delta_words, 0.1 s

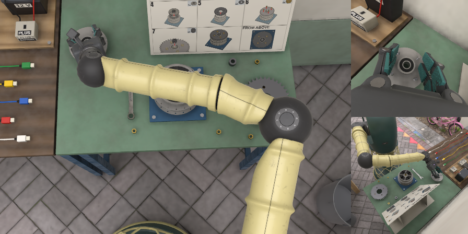R -272 1051 528, -29 64 71, 93 0 38, 60. Camera 1115, 0 97 26, 100 0 0

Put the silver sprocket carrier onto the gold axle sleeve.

R down 5 tipaway 0
